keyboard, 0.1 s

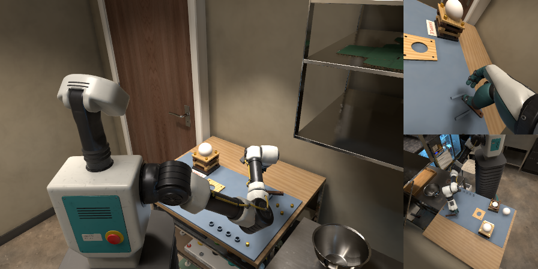R 214 874 1134, -1 100 -1, -12 1 99, 25, tips 15 27 124, 24 67 126, 7 67 126, -10 40 66, -21 39 59. Base. Camera 983, -2 48 87, 100 5 0

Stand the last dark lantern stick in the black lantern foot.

> d27 f3 e3
